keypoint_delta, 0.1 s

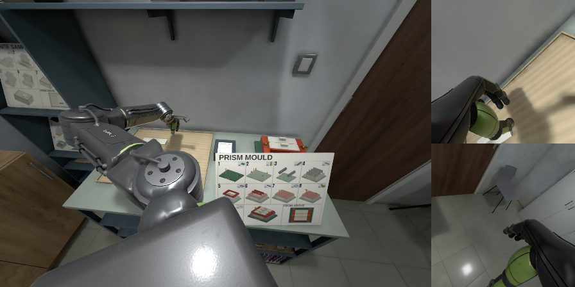R 438 224 -302, 0 100 0, 91 -1 42, 96, tips 15 -12 123, 21 106 124, 4 106 125, -13 107 122, -28 104 102. L -240 523 661, -19 98 1, -10 -1 -99, 24, tips 15 -28 125, 24 -66 125, 6 -67 125, -10 -40 66, -21 -39 60. Base. Head 66 43. Camera 1436, 0 68 73, 100 0 0

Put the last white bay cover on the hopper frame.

R500500500500500500500501500t500500500 L450504507493500498494499507t500500500i500500500m500500500r500500499l500500500 B500500500
